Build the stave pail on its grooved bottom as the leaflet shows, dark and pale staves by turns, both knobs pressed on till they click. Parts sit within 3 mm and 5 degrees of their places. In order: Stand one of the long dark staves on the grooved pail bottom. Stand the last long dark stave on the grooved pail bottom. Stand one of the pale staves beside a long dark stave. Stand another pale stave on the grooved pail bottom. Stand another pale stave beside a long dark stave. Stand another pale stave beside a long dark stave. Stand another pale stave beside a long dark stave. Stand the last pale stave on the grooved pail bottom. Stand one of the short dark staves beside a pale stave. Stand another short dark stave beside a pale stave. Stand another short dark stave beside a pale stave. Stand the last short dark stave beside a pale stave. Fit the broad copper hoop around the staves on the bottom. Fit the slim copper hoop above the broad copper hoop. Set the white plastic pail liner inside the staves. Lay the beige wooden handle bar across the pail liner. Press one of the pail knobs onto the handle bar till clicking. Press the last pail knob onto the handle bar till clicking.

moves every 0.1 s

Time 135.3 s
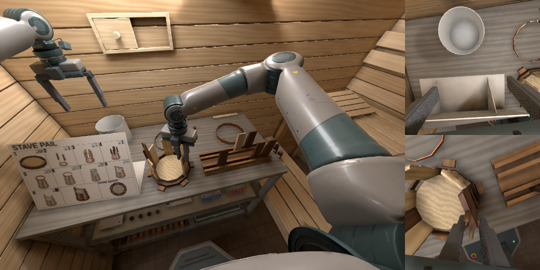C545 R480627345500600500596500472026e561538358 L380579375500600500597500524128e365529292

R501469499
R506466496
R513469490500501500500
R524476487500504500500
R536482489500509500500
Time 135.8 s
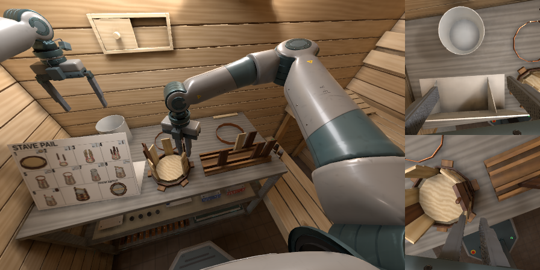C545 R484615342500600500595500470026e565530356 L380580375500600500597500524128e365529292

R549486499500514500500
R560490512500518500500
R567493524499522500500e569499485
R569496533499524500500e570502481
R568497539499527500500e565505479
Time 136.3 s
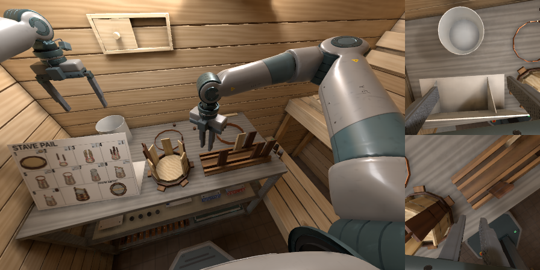C545 R509612350499600500583501444026e590528351 L380579375500600500597500524128e365529292

R566499542500529499500e560507478
R563499544500532499500e553508478
R562501545500534499500e547508478
R562504544500534499500e542511479
R563508542500532499500e537512480
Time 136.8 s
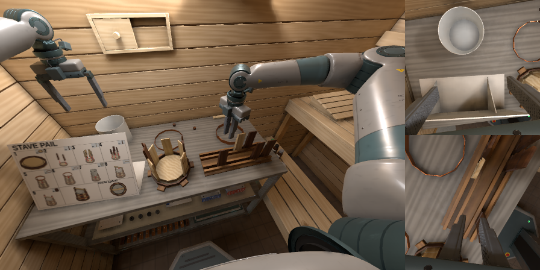C545 R535613369499600499549500413026e613531342 L380579375500600500597500524128e365529292

R560512537500528499500e532513482
R554515531501522499500e527513484
R541518522501515499500e519514489
R526521513e510513495
R513524506501504500500e501512501
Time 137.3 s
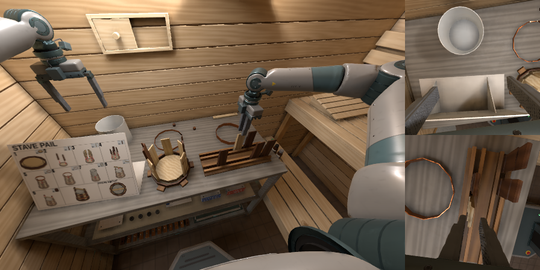C545 R552620380499600499525499403026e624536335 L380579375500600500597500524128e364529292

R505527502
R501525500
R500520499
R500513499
hold
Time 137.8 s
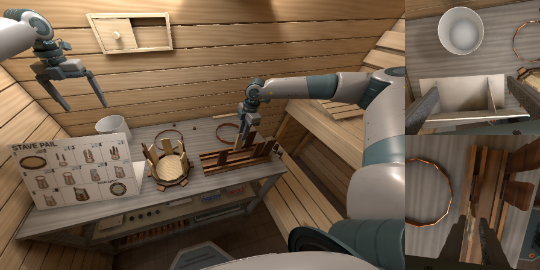C545 R553629380499600500524500403026e624540336 L380579375500600500597500524128e365529292

hold
hold
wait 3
R498499498
hold
hold
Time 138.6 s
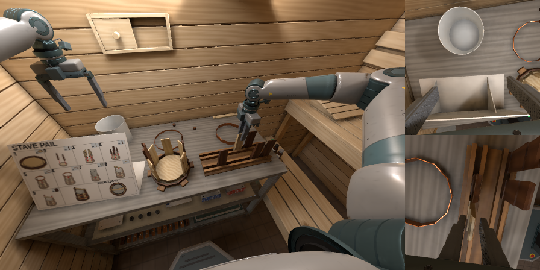C545 R553629380499600500524500403026e624541336 L380579375500600500597500524128e365529292

hold
hold
R500497500
R500496501500500499500
R500496501
R500497500
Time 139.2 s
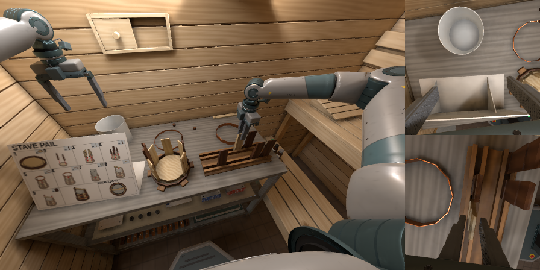C545 R553629380500600500524500403026e623540336 L380579375500600500597500524128e365529292

hold
hold
hold
R500499499500500500474
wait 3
R500495498
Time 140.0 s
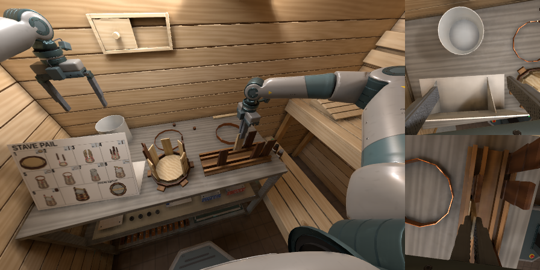C545 R553628381500600500524500403007e623540337 L380579375500600500597500524128e365529292

R500487498
R500478498
R500470498501499500500
R499469490500496500500
R497474476500491500500
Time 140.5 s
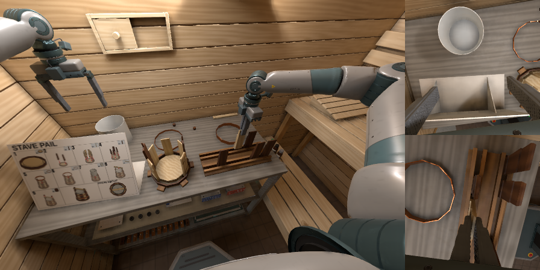C545 R553620380500600500526500403007e624537335 L380579375500600500597500524128e365529292

R492480458500483500500e507489492
R487483443500474500500
R480484435500466500500
R473486433499459499500
R466488439499454499500
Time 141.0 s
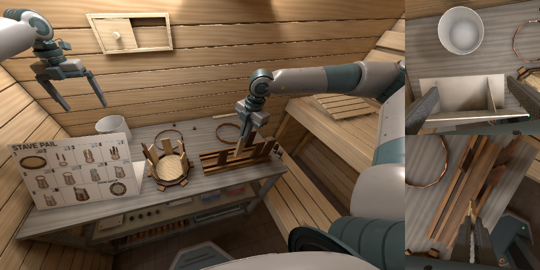C545 R547613359500600501559501419007e627533332 L380579375500600500597500524128e364529293

R459491446499451499500e470488521
R453494456499448500500e460488526
R448496464499446500500e452488530
R446499470499445500500
R443500475499445500500
